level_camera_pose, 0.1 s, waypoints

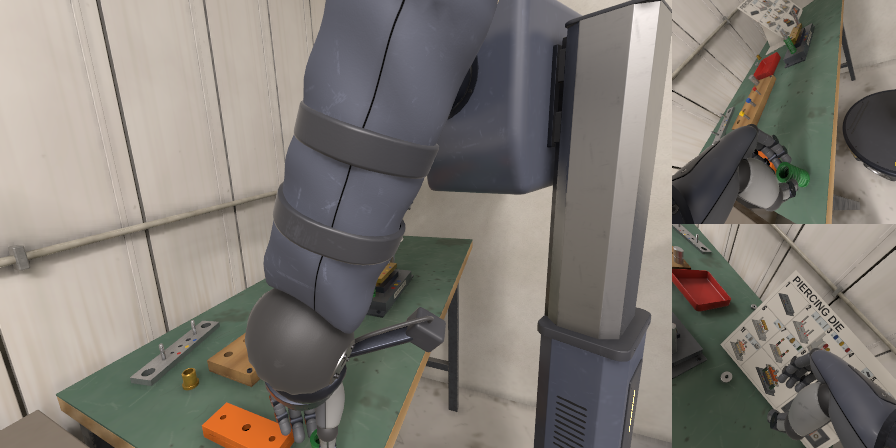R 211 194 1106, 0 100 1, -98 0 21, 39, tips 15 20 124, 21 74 125, 4 74 126, -12 75 122, -28 76 109. L -38 313 302, 0 100 0, 19 0 -98, 21, tips 15 -28 124, 21 -65 125, 3 -65 125, -13 -60 121, -27 -62 110. Base. Camera 1206, -2 21 98, 100 8 0
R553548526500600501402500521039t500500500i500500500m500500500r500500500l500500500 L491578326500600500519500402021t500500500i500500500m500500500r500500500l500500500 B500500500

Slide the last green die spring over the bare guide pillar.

R553548527500600501403500523039 L491573334500600500509500400006t501492498i499504499m500502499l500499500
